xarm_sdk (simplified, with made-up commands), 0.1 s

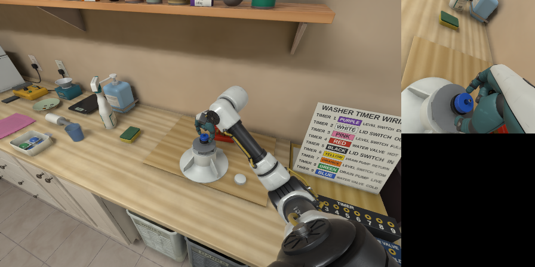R 490 -374 1073, -1 -1 -100, 99 12 -1, 29, tips 15 17 124, 15 77 126, 6 44 74, -10 40 66, -21 39 59. Base. Head -35 40. Camera 62 -55 1537, 62 -44 -65, -57 -82 0
arm.set_servo_cartesian([490.0, -374.5, 1072.6, -179.5, 0.6, 96.6])
arm.set_gripper_position(255)
arm.move_thumb(14.8, 16.6, 124.0)
arm.move_index(15.4, 77.1, 125.6)
arm.move_middle(6.4, 43.6, 74.0)
arm.move_ring(-10.1, 40.2, 65.8)
arm.move_little(-21.3, 39.4, 59.2)
base.move(0.0, 0.0, 0.0)
head.move(-35.0, 39.9)

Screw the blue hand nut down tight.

arm.set_servo_cartesian([490.1, -374.5, 1072.9, -179.9, 0.2, 119.1])
arm.set_gripper_position(208)
arm.move_thumb(14.8, 21.6, 125.0)
arm.move_index(14.3, 72.1, 125.6)
arm.move_middle(6.5, 43.1, 73.9)
arm.move_little(-21.3, 38.6, 59.9)
base.move(0.1, -0.1, 0.0)
